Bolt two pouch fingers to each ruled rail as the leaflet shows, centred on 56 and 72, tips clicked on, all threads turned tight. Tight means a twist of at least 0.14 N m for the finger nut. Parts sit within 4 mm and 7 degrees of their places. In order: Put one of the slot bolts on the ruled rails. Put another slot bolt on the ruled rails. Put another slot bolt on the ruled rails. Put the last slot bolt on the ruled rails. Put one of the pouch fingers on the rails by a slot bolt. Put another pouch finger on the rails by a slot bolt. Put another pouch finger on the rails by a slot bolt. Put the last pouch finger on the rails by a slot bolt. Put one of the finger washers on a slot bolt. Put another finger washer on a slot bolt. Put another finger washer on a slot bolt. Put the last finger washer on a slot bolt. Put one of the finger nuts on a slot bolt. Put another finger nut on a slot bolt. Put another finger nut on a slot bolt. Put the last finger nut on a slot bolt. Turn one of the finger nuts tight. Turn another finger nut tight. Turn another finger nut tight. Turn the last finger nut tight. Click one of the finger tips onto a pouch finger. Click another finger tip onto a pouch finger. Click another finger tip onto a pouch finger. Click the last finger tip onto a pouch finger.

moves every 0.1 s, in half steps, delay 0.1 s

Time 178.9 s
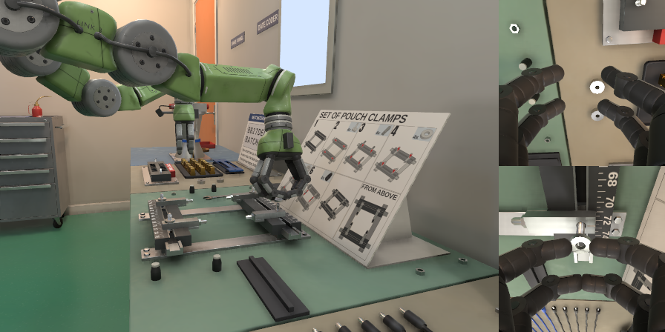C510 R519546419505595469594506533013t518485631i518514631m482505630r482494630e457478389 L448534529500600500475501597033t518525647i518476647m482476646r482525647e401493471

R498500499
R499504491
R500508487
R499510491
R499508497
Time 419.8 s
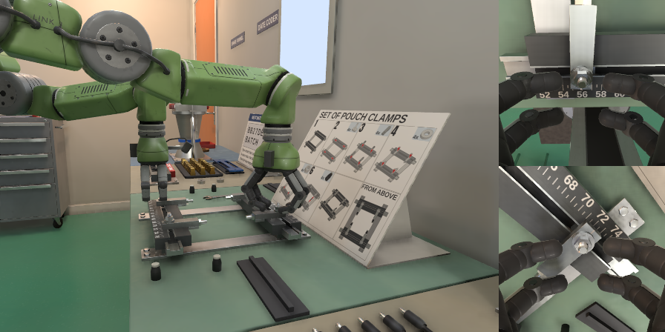C510 R516552418499600500591501459034t518476631i518526631m482523630r482477630e449478379 L446553440500600500529500404032t518524631i518476630m482476630r482524630e368492444

Ri500498500r500499500
hold
hold
R496498499m500499500r500501500
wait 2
R496496499e511484506 Le509488499
R496478499
R498462499
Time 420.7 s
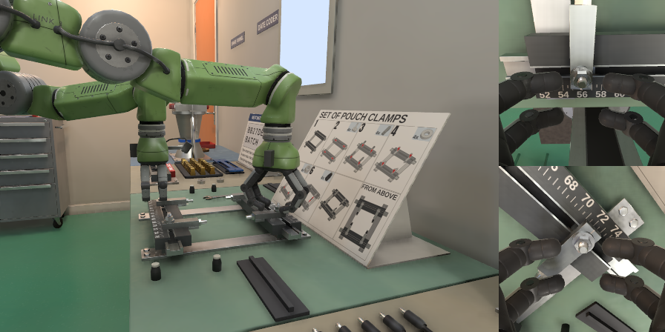C510 R516552419499600500591501459033t519476631i518525631m482524630r482476630e449477379 L446553440500600500529500404032t518524631i518476630m482476630r482524630e368492444

R496472499
R497486497
hold
hold
hold
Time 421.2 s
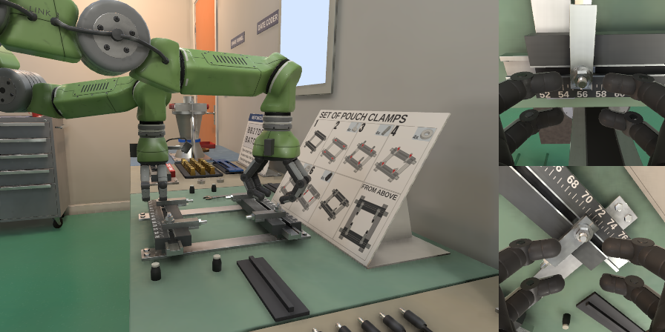C510 R516547418499600500591501459033t519476631i518525631m482524630r482476630e448474379 L446553440500600500529500404032t518524631i518476630m482476630r482524630e368491444

hold
Rt500498502i500501502m500502503r500498503
Rt500489510i500512511m500513511r500488511
Rt500473516i500530517m500530517r500470517
Rt500458513i500538514m500538514r500463514
Rt500465506i500532506m500532506r500468506
Rt500478499i500522499m500522499r500478499
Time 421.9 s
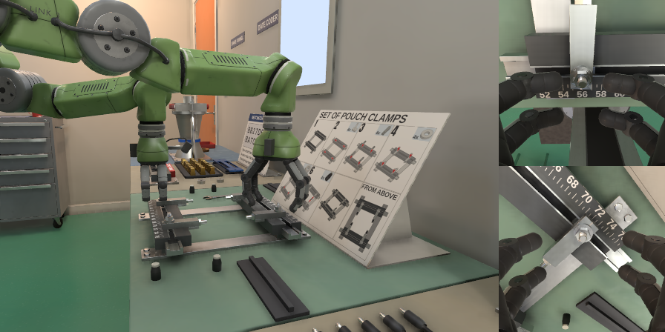C510 R516547418499600500591501459088t519448647i518552648m482552647r482448647e449474379 L446553440500600500529500404032t518524631i518476630m482476630r482524630e368491444

hold
hold
hold
R478500479501492498500t500510500i500495500m500494500r500506500 L499476510500492500500
R456500457501480498500t500514500i500489500m500489500r500512500 L500454523500480500500
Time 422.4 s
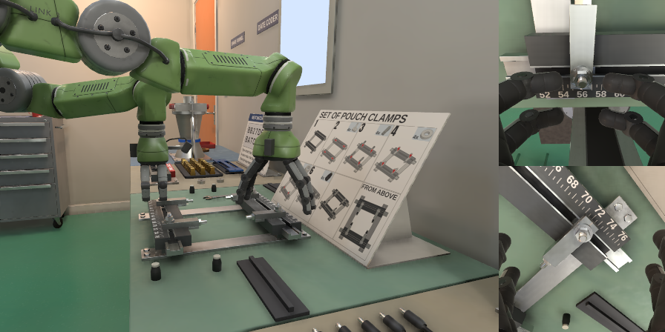C510 R516547418499600500591501459126t519426646i518574647m482574647r482426646e449474379 L446553440500600500529500404032t518524631i518476630m482476630r482524630e368491444

R434500434500470500500i500489500m500488500r500512500 L503452550501458498500
R424498422498464499500t500507500i500490500m500489500r500511500 L508466573500438500500
R417502417497460501500t500505500i500490500m500489500r500511500 L512474587500428500500
R417504417497460501500t500504500i500490500m500489500r500511500 L513476589502428501500
R419502418492460499500t500505500i500490500m500489500r500511500e419524452 L515476590502428501500
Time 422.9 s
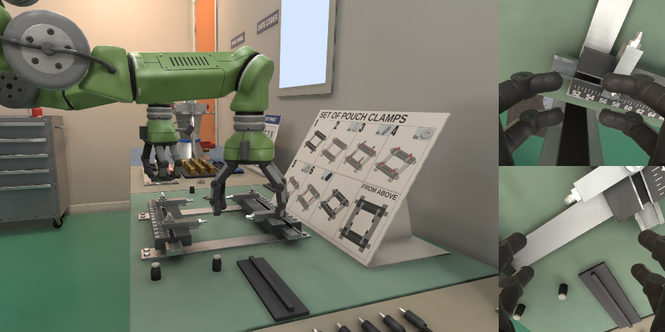C510 R502546404501600500598499481103t519442647i518560647m482559647r482441647e430482366 L448543452500600499560499420032t518524631i518476630m482476630r482524630e371488444

R417500422484460497500t500506500i500490500m500489500r500511500e419522459 L515476590502428501500
R419498429469462493500t500507500i500489500m500489500r500512500e425518467 L508478592502428501500e533498514
R423498436453464488500t500508500i500489500m500489500r500512500e464506487 L499482591502428501500e539496527
R431502448444468484500t500508500i500489500m500488500r500512500 L490488588502428501500
R438508454440472483500t500509500i500488500m500488500r500512500 L483494589502430501500
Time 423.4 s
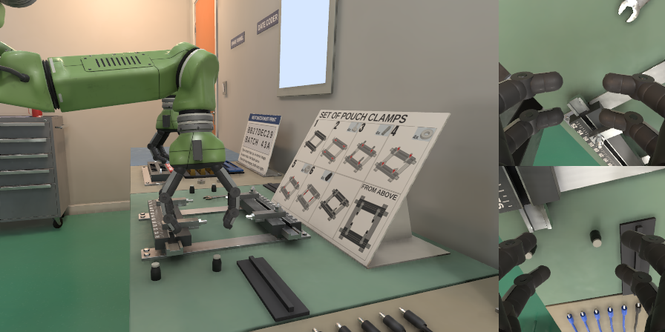C510 R480546383509598481598495520075t519452647i518543647m482540647r482461647e407486355 L451537478500600499598500480032t518524631i518476630m482476630r482524630e380488449

R444514461440476485500t500508500i500488500m500488500r500512500 L471500587502430501500
R451518466443480486500t500510500i500487500m500488500r500511500 L463502587502428501500
R461518473455486490500t500512500i500493500m500494500r500506500 L457506585502428501500
R471514481469492493500t500512500i500494500m500495500r500504500 L453508585502430501500
R484508490484498497500t500509500i500498500m500498500 L453508585503432499500
